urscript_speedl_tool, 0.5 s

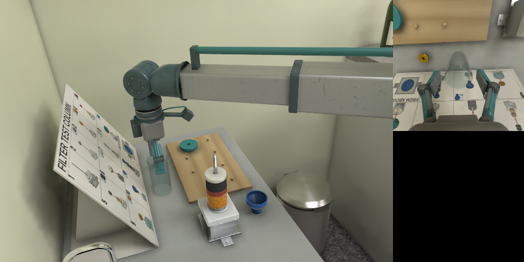R -141 504 705, 0 100 0, 28 0 -96, 76. Camera 600, -4 51 86, 100 8 0

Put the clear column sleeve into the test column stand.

speedl(in_tool([0.000, 0.000, 0.001, 0.00, 0.00, 0.00]), a=5)
rq_move(147)
